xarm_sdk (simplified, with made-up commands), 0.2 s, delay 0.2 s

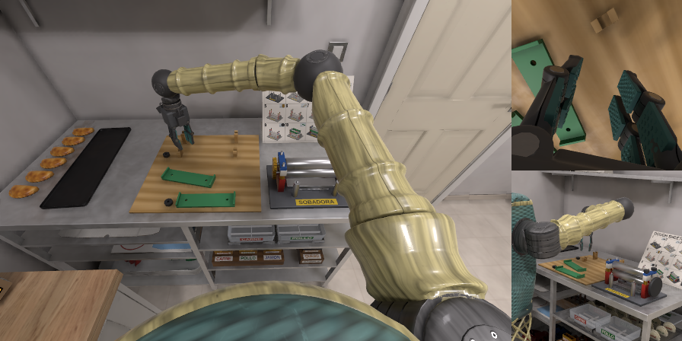R 863 32 978, -2 0 -100, 42 -91 -1, 41. Base. Head -19 45. Camera 127 -27 1492, 66 -23 -71, -32 -95 0
arm.set_servo_cartesian([862.7, 32.2, 978.0, -179.3, 0.8, 25.0])
arm.set_gripper_position(312)
base.move(0.0, 0.0, 0.0)
head.move(-18.9, 45.3)

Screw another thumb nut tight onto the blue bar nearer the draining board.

arm.set_servo_cartesian([917.5, 112.7, 937.4, -179.7, 0.1, 39.5])
